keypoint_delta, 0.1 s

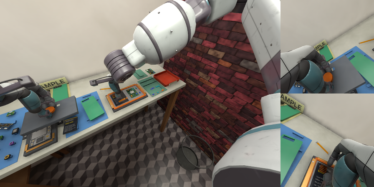R -135 389 395, 1 100 0, -42 0 91, 12, tips 24 35 134, 26 81 135, 9 54 92. L -359 309 224, 1 100 3, 53 2 -85, 27, tips 22 -35 154, 34 -83 155, 9 -83 155. Base. Camera 427, 0 70 71, 100 0 0

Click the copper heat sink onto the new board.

R493501495501499496497499504t500500500i500500500m500500500 L500500500493499514509499487t501490498i499506499m500505499 B500500500
